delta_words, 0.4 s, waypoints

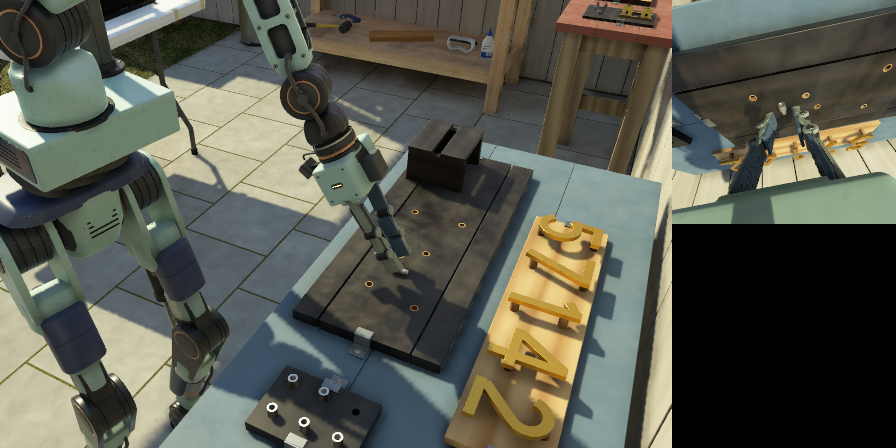R 90 585 712, 46 87 -19, 37 0 93, 30. Base. Camera 633, 0 60 80, 100 0 0

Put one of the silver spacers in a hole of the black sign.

R down 21 tipaway 0 B500500500
